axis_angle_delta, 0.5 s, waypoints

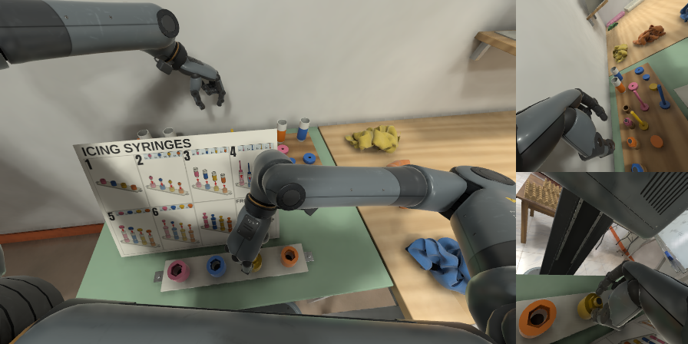R 244 24 67, -2 -1 -100, -86 51 1, 14, tips 16 25 124, 25 65 125, 6 45 64, -14 43 56. L 650 178 204, 1 1 -100, -54 84 1, 21, tips 17 -19 124, 26 -70 125, 6 -44 74, -13 -40 67. Base. Camera 126 4 538, 61 3 -79, 5 -100 0

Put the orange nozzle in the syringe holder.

right position: 3.4 -5.8 6.0; rotation: 0.01 -0.03 -1.00 6.3; gripper: 1.9; thumb: 0.1 -0.3 0.0; index: 0.1 0.5 0.0; middle: 0.0 -0.1 1.0; ring: 0.0 -0.2 0.9
left position: 0.8 -0.2 -9.6; rotation: -0.01 0.02 -1.00 6.6; gripper: 2.1; thumb: 0.0 -0.2 0.0; index: 0.0 -0.2 0.0; middle: 0.0 0.0 0.0; ring: 0.0 -0.1 0.0
base: 0.0 0.0 0.0
